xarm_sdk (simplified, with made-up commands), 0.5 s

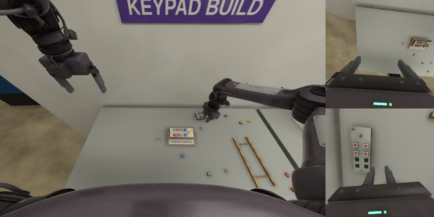R 541 -299 66, 1 0 -100, -96 -28 -1, 29. L 431 275 432, 0 0 -100, 0 -100 0, 110. Base. Head 0 51. Camera 132 0 695, 62 0 -78, 0 -100 0
right.set_servo_cartesian([541.5, -298.6, 65.9, -179.6, -0.1, -74.0])
right.set_gripper_position(222)
left.set_servo_cartesian([430.9, 275.0, 431.9, 180.0, 0.1, 0.0])
left.set_gripper_position(850)
base.move(0.0, 0.0, 0.0)
head.move(0.0, 51.3)

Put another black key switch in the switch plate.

right.set_servo_cartesian([502.7, -272.5, 22.5, -179.9, -0.2, -61.2])
left.set_servo_cartesian([431.9, 275.5, 431.3, 179.9, 0.1, 0.0])
base.move(-0.1, -0.1, 0.0)
